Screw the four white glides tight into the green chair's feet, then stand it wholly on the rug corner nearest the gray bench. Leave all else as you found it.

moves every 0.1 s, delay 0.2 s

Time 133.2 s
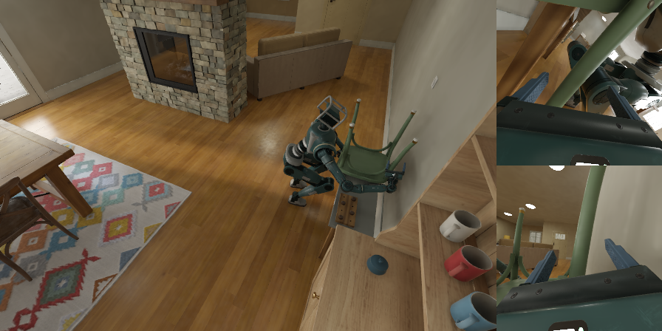C544 R783795576532451581577464447093e693835547 L736911701444498417435440546110e717858760

R505491516497500489500 L490499487506507512500
R503494510498501492500 L493499492507505511500
R502497505499502494460 L497500495509503512500
R501499502499502495460 L499500498512502515500
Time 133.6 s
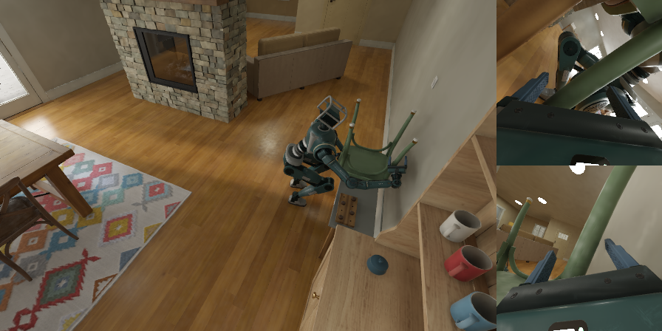C544 R785791583523450583568447450093e701833552 L732911695436494424454423545110e719860756

R500500500499502496460 L500500500513501515460
R500500500499501497460 L500500500509501511460
R498500501499500498460 L500500500504500505460
R497501502499500499461 L498501501502500502500
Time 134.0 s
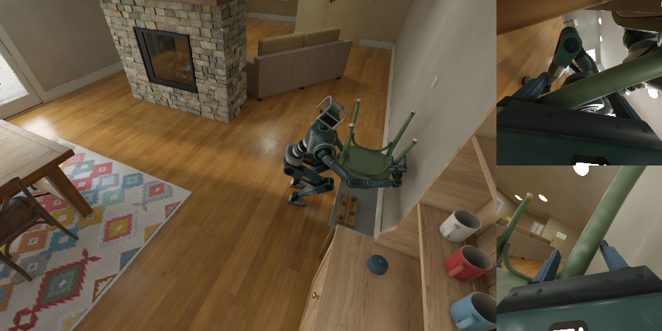C544 R786790583523449583564443448067e702833553 L732911695435494424471410532110e720859755

hold
hold
L498500502501500501460
L498501502502500503460
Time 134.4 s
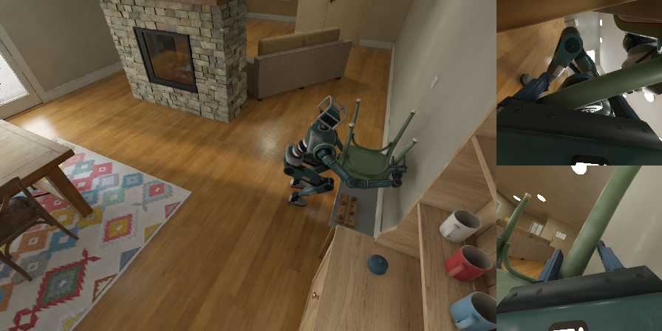C544 R787790583524449583566446448064e701834552 L732911694435494424471410532103e720859755

L498501502504499504460
L498501502505499505460
L498502502506499506460
L499502502506500506460
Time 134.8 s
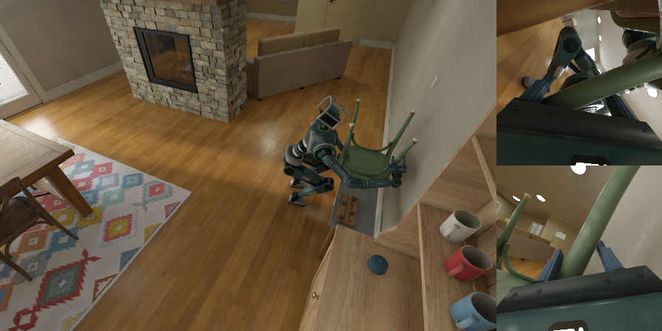C544 R786790583525449583566446447063e701834552 L732910694435493425469412536094e720860755

L499502502506500506460
L499502502507499507460
hold
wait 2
R497497502 L499499502
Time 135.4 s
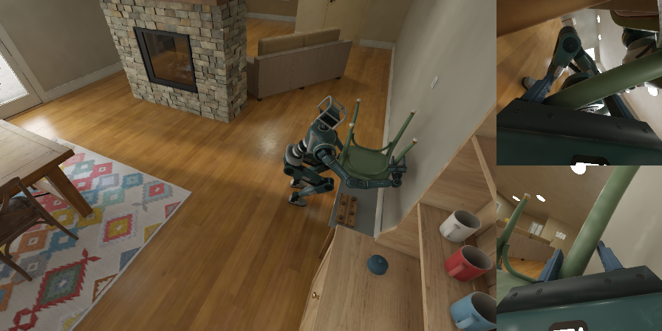C544 R786790583525449583566446447063e701834552 L732910695434493425468412536093e720860754

R497494502 L499496502
R497489502 L499491502
R496483501 L500486502507499507460
R494474502 L502479501507499507460e500484520
R492465503 L503474499507499507460
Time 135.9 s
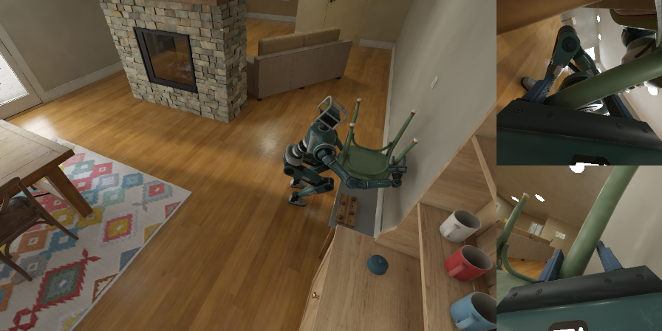C544 R788791583526450582568449447062e701834552 L731909695434493425468413537089e719859757

R492463503 L503474499508499507460
R493463505e508481500 L503477500508498508460
R494468504e507483501 L503482500508498508460
R493476503e506489502 L502488500
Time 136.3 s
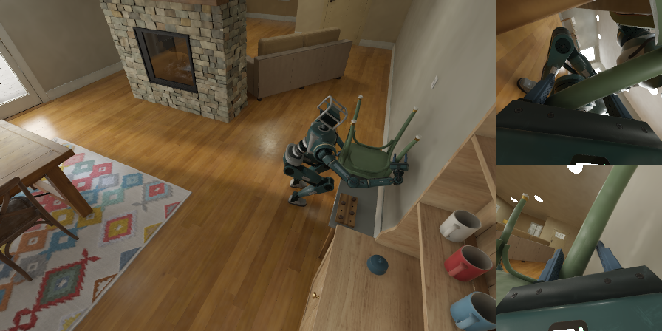C544 R787782584526450582568449447061e701830551 L731900695434493425467413537088e719854764

Re505494503
hold
hold
R496488501
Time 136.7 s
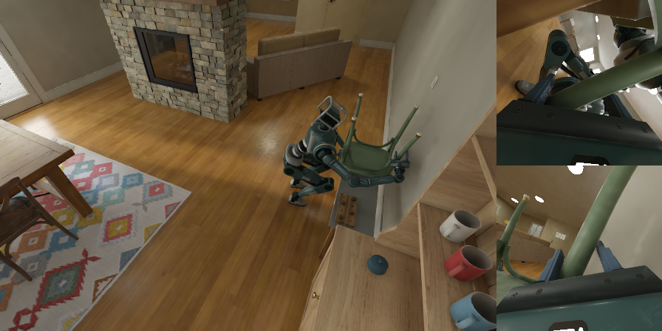C544 R787778584526450583568449448061e702828550 L731898695434492425467414538088e719853765

hold
hold
hold
hold
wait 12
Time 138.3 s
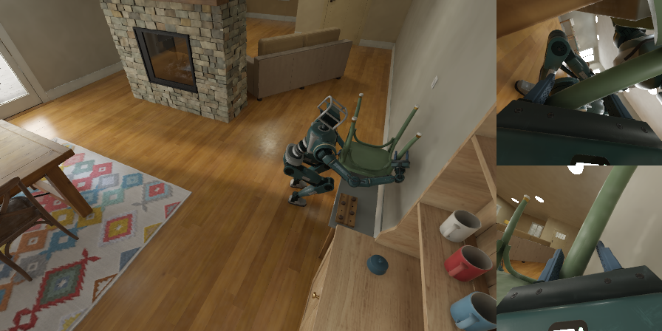C544 R787778584526450583568448448061e702828550 L731898695434492425467414538088e719853765

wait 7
B499501501
B497502503
B493503507
B489504511
R494487502 B485505514
B482507518
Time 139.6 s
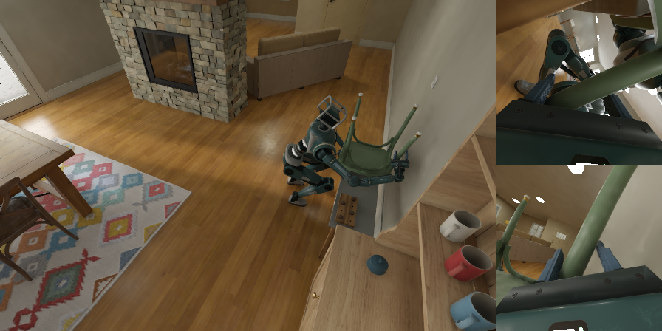C544 R786778588524450583569449449061e702828553 L728898698436492424467414538088e714853768

B478509522
B475510525
B471511528
B468512532
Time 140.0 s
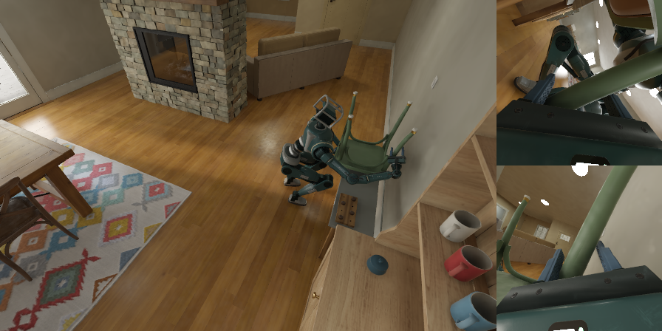C544 R783778600520450584572448453061e700828561 L720898706440492421465414536088e700853777

B465513535
B461514538
B458515541
B455516545
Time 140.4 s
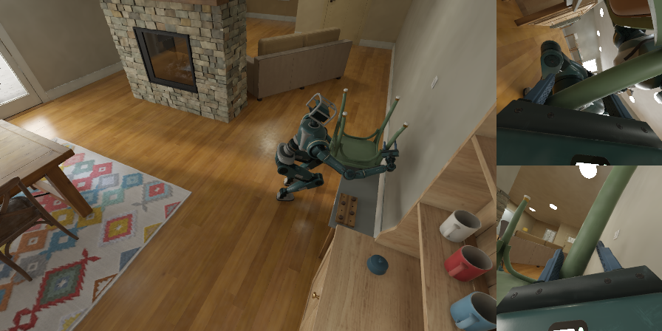C544 R776778621511450586576448460061e697828575 L702898721448492415461414532088e674853789

B452517548
B449518550
B446519552
B444520555
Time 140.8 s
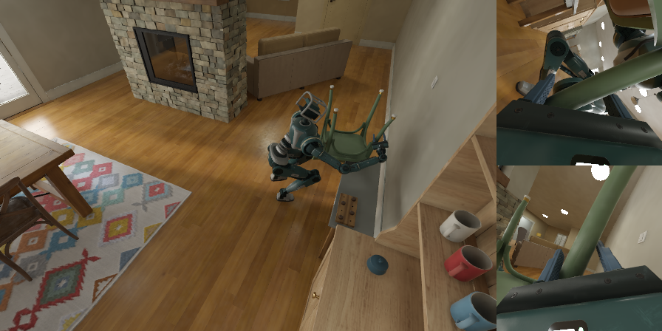C544 R761778652498450587581448472061e691828593 L672898739462492408457414526088e638853801

B442521557
B440521559
B437521562
B435522563
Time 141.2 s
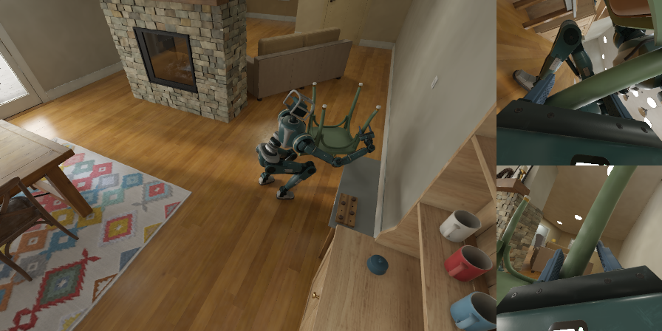C544 R741778680485450585584448485061e679828614 L641898753476492403453414519088e591853810

B433523565
B433523565
B432523567
B430524569
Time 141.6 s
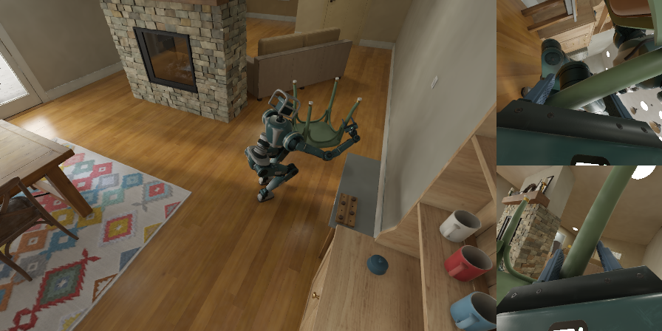C544 R711778711469450581586448501061e662828634 L598898763495492400451414510088e538853809

B428524570
B428524570
B428524570
B428524571
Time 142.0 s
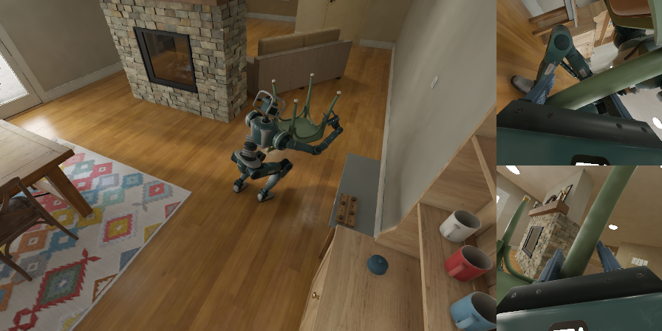C544 R671778737453450572583448519061e640828652 L551898765516492402450414499088e482853797

B427524571
B427524571
B428524570
B429524571
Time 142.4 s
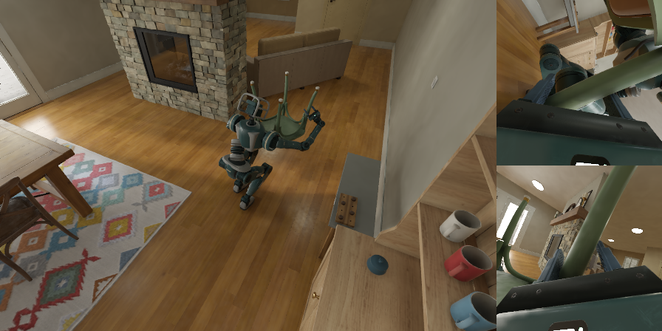C544 R627778754438450561578448536061e614828664 L503898756536492407451414489088e428853773

B429524570
B429524569
B430524568
B432523567
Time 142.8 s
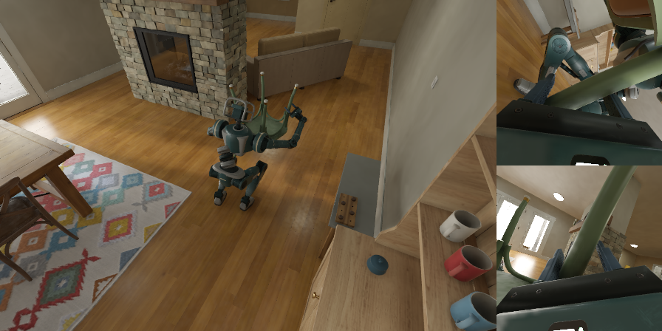C544 R580778762427450546568448552061e586828672 L458898738555492417455414479088e382853739

B433523566
B435522563
B437522561
B439521560
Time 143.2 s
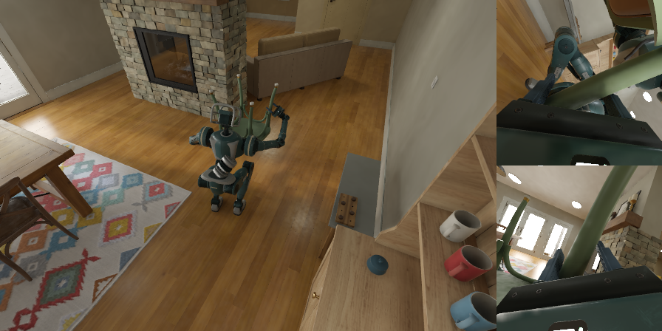C544 R535778760419450531557448564061e559828673 L420898712570492430460414470088e346853699

B442520558
B444520555
B446519553
B448519551
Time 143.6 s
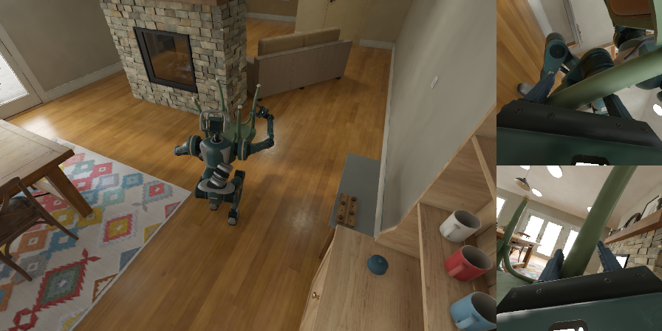C544 R491778749415450514543448574061e536828670 L389898680583492445466414462088e321853658

B450518549
B454517546
B458515542
B460514540
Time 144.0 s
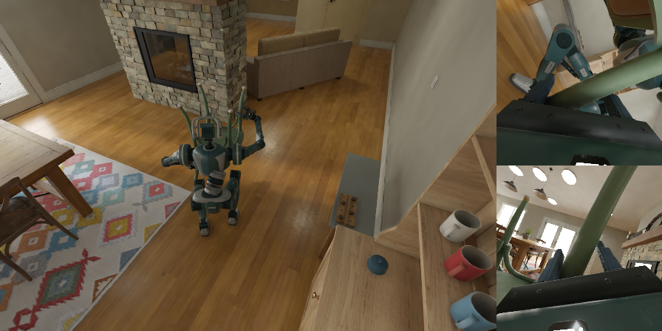C544 R464778737413450503533448579061e517828664 L371898655589492456472414458088e306853621

B463514536
B467513533
B470511529
B473510526
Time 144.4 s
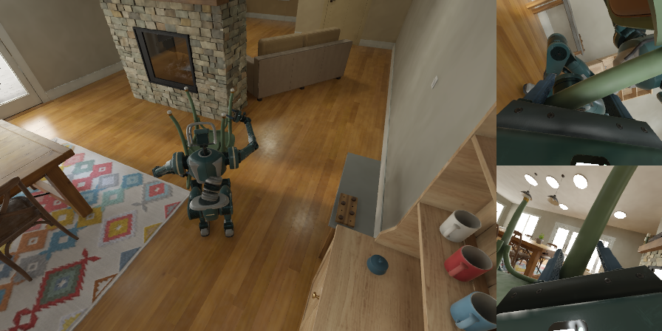C544 R442778724414450493523448582061e503828657 L359898632594492467477414455088e298853591

B477509523
B481508520
B484506516
B488505512
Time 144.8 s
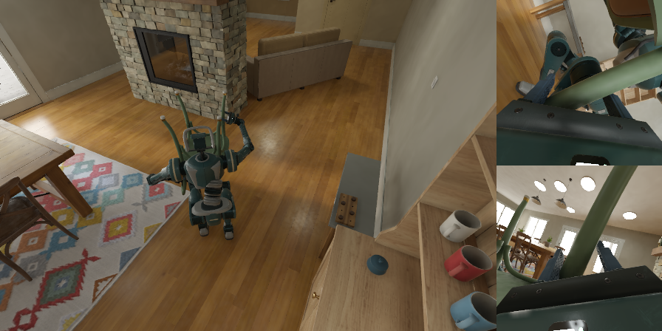C544 R428778714414450487517448584061e495828652 L353898616596492474480414454088e295853572

B492503508
B496502504
hold
hold
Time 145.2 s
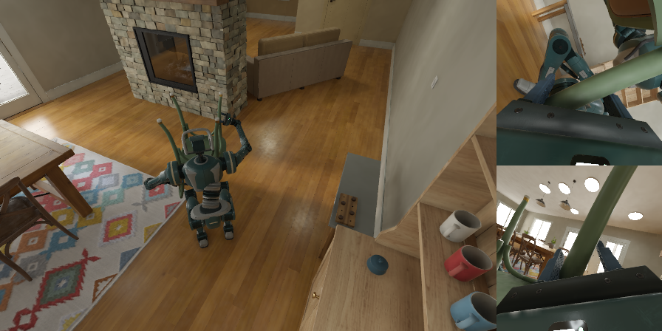C544 R422778710415450484514448584061e492828650 L350898609597492477482414453088e294853565

R499493498500500500500 L500499500500500500500
R499492498501500500500
R506490500507502502500 L500492501490500504460
R515484502511504504500 L500483504480501508490
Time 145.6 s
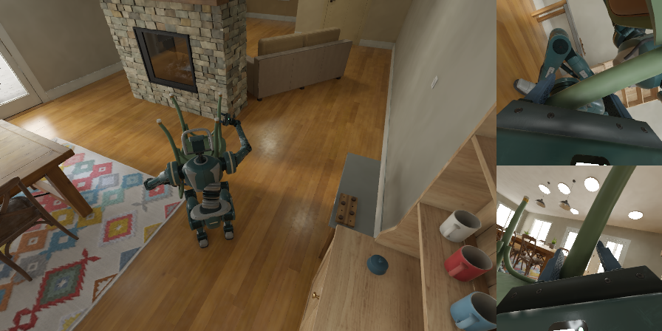C544 R422779710414450486513453587057e493829650 L350899609597491476479417449080e296854566

R522484507509506504500 L500476507477503509490
R526487513504507503500 L501468509476505509490
R535489519500509503500 L501458512474507509490
R544490522497512503500 L502450514472509509490
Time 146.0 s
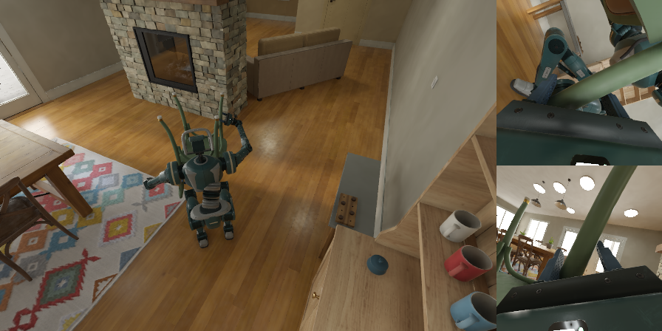C544 R428779715414449491519454587061e495828649 L350891610595490472478413456081e293850567

R551493522495513503500 L503443514470511510500
R556493520494514503500 L505437514469513511500
R555494516494514502500 L506435513470513512500e491474518
R554495513494513501500 L507434513470513513500e491472516
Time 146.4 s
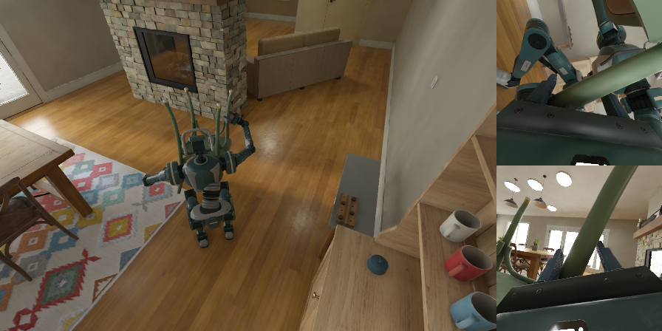C544 R448781726416449516533473590061e505827644 L351870616590484460473406479081e291844573

R549496510494512501500 L507435512471512514500e492472515
R546498509493511500500 L507435512471512514500e494474515
R542499508493510500500 L507438512471512514500e495474514
R539500507493509499500 L508437512472512514500e496473514
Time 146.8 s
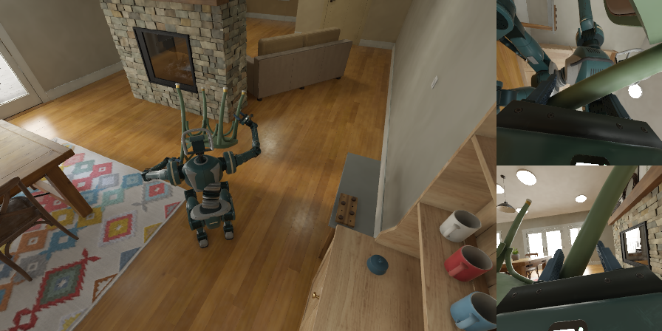C544 R470785734422455542549497587061e516825636 L353843622583473451474404509082e289836580

R536500506494508499500 L509436511472511515500e496472514
R533499505494506500500 L511435511473511516500e496470512
R529500505495505500500 L512436510474510516500e497469513
R526500505495504500500 L513434510474510516500e497467511
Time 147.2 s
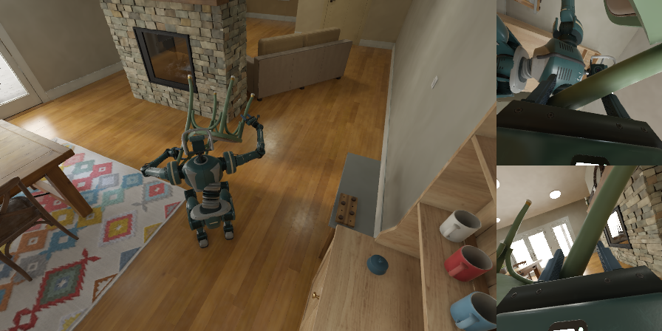C544 R486791738428466561557521579061e523821629 L357816628579462451479409536082e289828585

R521500505495503500500 L513435510474510516500e499468512
R518501506495502500500 L513434512474510516500e501464514
R514503506494502500500 L513435514473510515500
R510504506493501500500 L512435515472509514500
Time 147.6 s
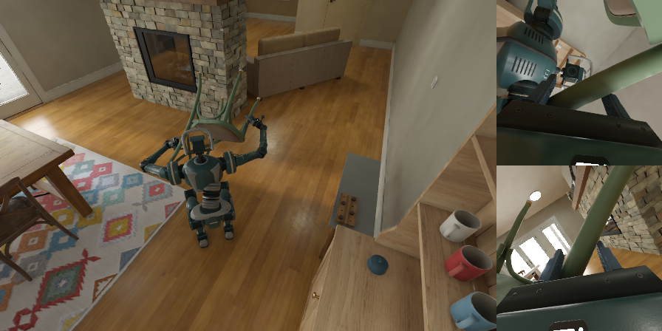C544 R496797741432478570559542569061e525818628 L361790635579456457485419557082e289818589

R504505507492500500500 L509435519471509513500
R498506507492499499500 L506436522470509512500
R492507506490498498500 L501438526469510510500
R487508505489497497500 L497440530467509508500e511460512
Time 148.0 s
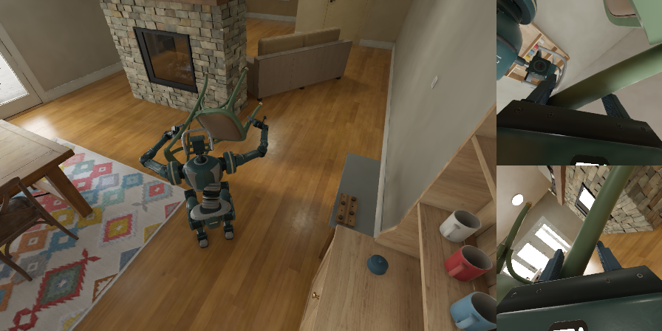C544 R499805744433493574556561556061e525816629 L365765644581450470489436576082e291808595

R482509504489496497500 L492448532466509506500
R478510503489495497500 L488453534466509505500
R474511501489494496500 L483459535466509503500
R471511499489494496500 L481464534467509501500
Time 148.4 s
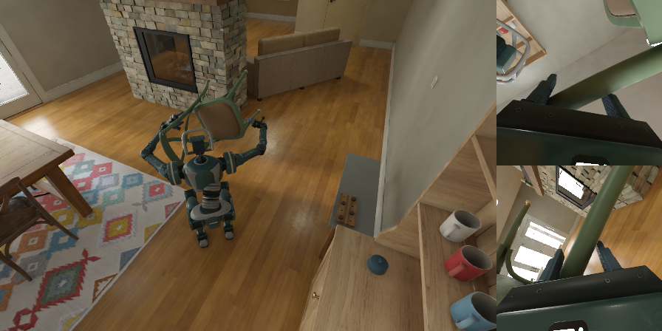C544 R492816746431519570555577533060e522812633 L361742663582444491486465593082e295797599

R469514496489493496500 L478471534466508500500
R467517494489492497500e486496513 L476477532467508499500
R464521491489492497500e487498512 L473484531467508497500
R462524488489491497500e487500510 L472490528467507496500
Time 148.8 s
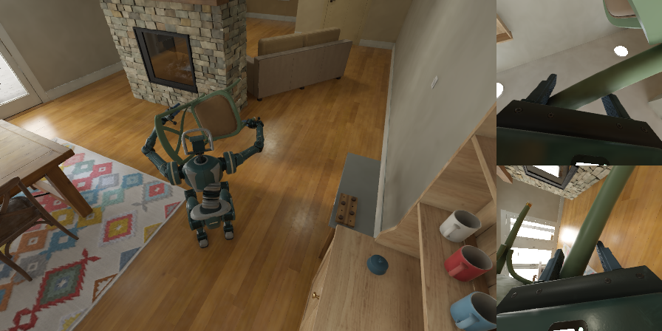C544 R482826745428539558556582514061e516810639 L352734678581442511481493598082e299790601

R460529483489491498500 L471498524468507495500
R459531481490491499500 L470504520469506494500
R459534477491490499500 L470509515471506493500
R460536474492491500500 L471513512472506492500
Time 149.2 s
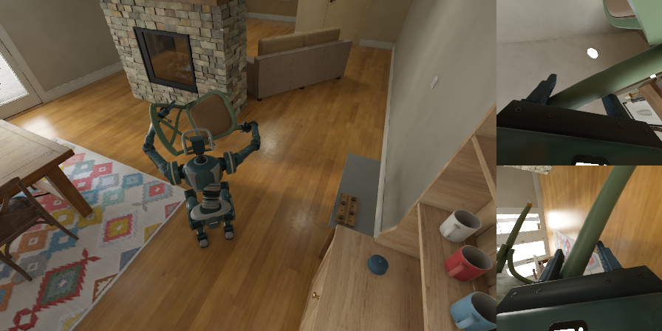C544 R466842739426556537557582492061e511811643 L338736693577447536474524593082e299787601

R462537471493492501500 L473518508473506492500
R464536469494492501500 L475520503474506492500
R466535468495492501500 L476522499475506491500e493497492
R467534467496493502500 L478523497476506491500e494496492
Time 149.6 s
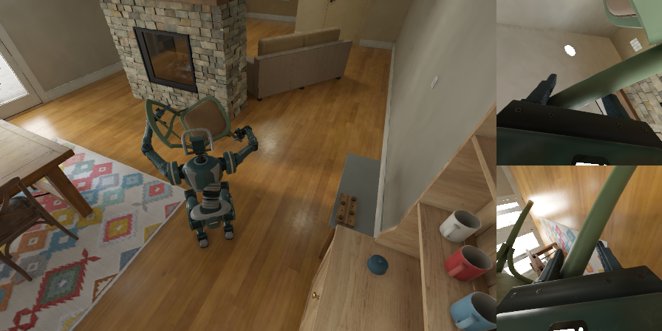C544 R450862727424563516559577477061e507817645 L324747700573457554467547582082e296789598

R469534465497494503500 L480523494478507491500
R470534462497495503500 L482524492478506491500
R472533462498495503500 L483525490479506490500
R473532461498495503500 L484526489479506490500
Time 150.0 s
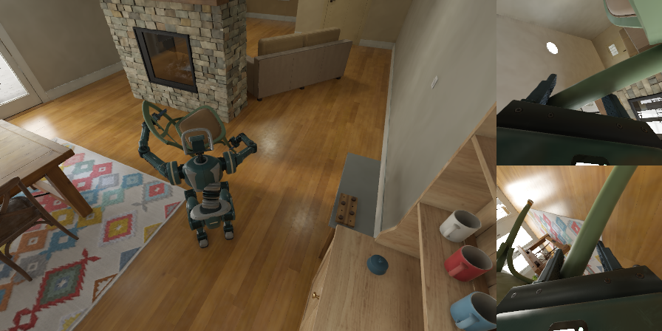C544 R437881712423564499561572466061e506824645 L312763701570468564464562570082e291791592

R474532461499496503500 L485526488479506490500
R474532460499497504500 L486525486480505490500
R474532459500497504500 L487526485480505490500
R474532457499497504500 L487527485480505489500
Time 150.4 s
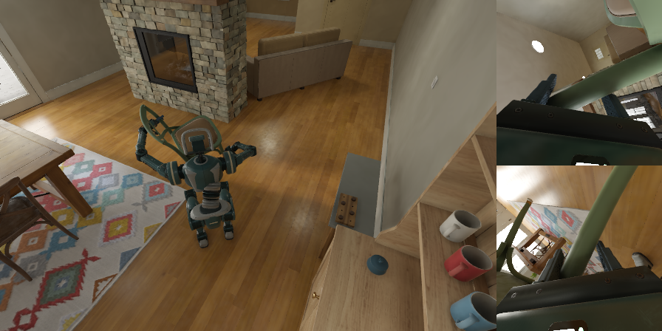C544 R426899694423562487561567457061e504832643 L302779698568479570461571559082e287794587

R475531456499497504500 L487528486480505489500
R475531456499497504500 L489527485480505489500
R475530455499497504500 L490527486480505489500e500498498
R475529455499498504500 L490526487480504489500e500499500
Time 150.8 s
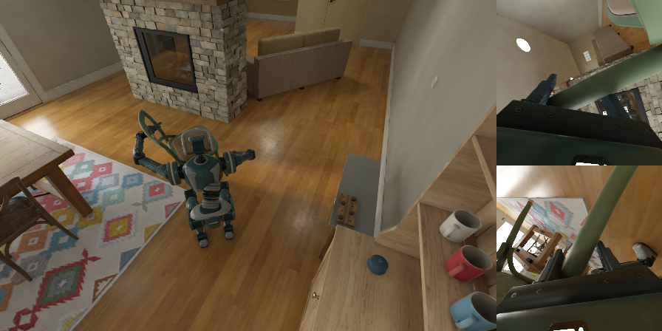C544 R417916675422559479560562449062e500842640 L294795693567489573459577549082e284798582

R476526457500498505500 L492523487481504489500
R477523458500498504500 L493522488481504489500
R481518465501499504500 L494518491481503488500
R484513472502499504500 L498512493483503488500
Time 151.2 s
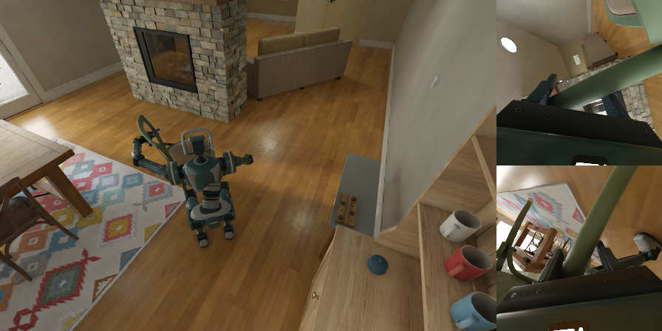C544 R407931655421554472559557442062e495853635 L288811689567500574458582539082e283801580

R488506482504498504500 L500504494485503488500
R491501488505498503500 L502499495
R493497494 L504493497487502487500
hold
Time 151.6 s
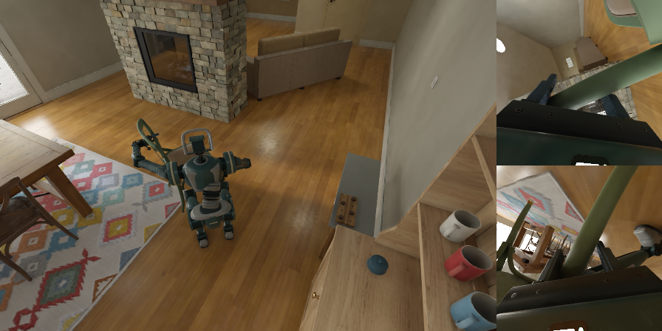C544 R403938644420551468558553438062e492858632 L284820687567506574457584532082e283803581

hold
L506488498489502487500
L506489498
hold
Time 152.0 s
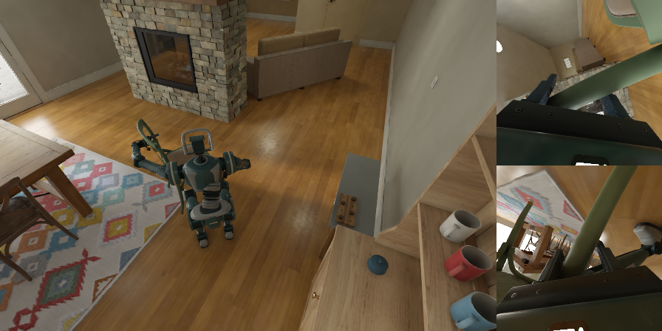C544 R402939643420551468558552437062e492858632 L284820686567507574457584532082e283803581

hold
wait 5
B500500501
B502503504
B507507510
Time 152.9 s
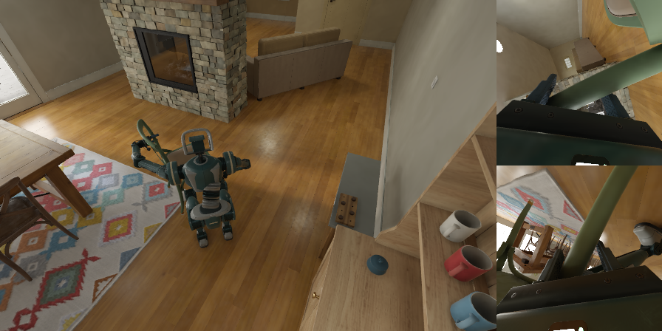C544 R402939643420551468558552437062e491858632 L284821686567507574457584532082e283803581

B512513517
B516518524
B519522530
B522526535
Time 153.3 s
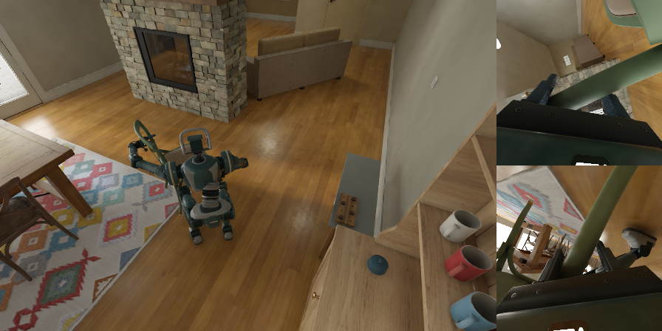C544 R389939646422551463562552441062e482858639 L269820682563507577455584529082e276803578

B526530540
B529533545
B531536549
B532538551
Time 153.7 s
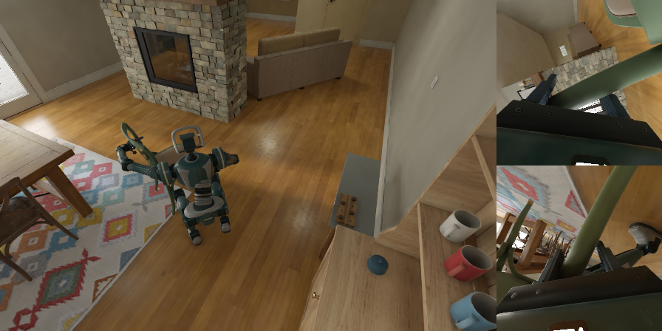C544 R366939649426551455568552448062e456858653 L243821672554507584452584524082e259803568

B532538551
B533538552
B533539552
B532538551
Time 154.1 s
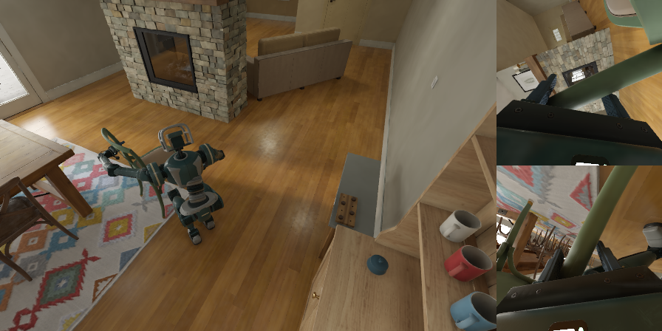C544 R332939649434551444575552459062e420858667 L206820652541507591449584516082e239803552

B530536548
B528533545
B527531542
B524528538
